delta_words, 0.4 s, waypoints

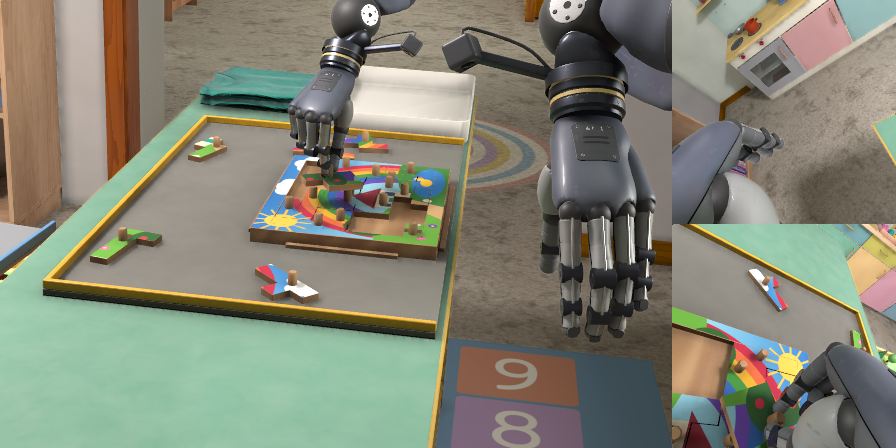R 14 508 1524, 4 100 -2, -49 0 -87, 2, tips 15 34 124, 16 58 126, 7 44 71, -10 40 63, -21 39 57. L 200 364 807, 0 100 0, -2 0 100, 96, tips 15 12 123, 21 -106 124, 4 -106 125, -13 -107 122, -28 -104 102. Base. Camera 595, 2 37 93, 100 -5 0

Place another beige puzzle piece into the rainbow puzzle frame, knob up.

R right 21 near 31 ccw 26 tipright 1 close 2t501503499i500497499m500500500r500500500l500500500
